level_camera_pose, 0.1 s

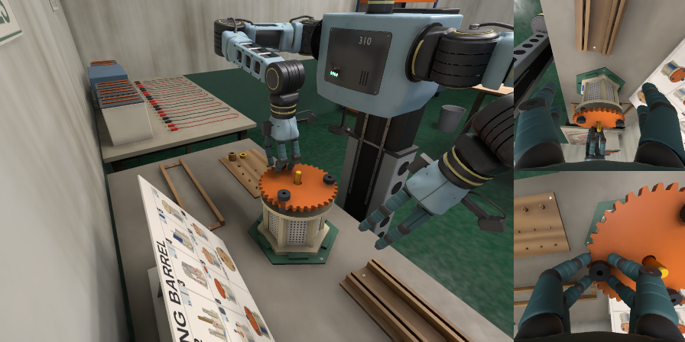R 60 354 589, 0 100 0, 40 0 -92, 21, tips 19 -18 131, 19 19 131, -19 19 131, -19 -19 131. L 243 323 350, -27 91 32, -76 0 -65, 112, tips 19 66 131, 19 -66 131, -19 -66 131, -19 66 131. Base. Camera 538, 0 54 84, 100 1 0
R515588397500600500540500408021t500500500i500500500m500500500r500500500 L561581338473591532424500435112t500500500i500500500m500500500r500500500 B500500500

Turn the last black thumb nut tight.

R515588397500600500539500408011t500506500i500496500m500496500r500505500 Lt500499500
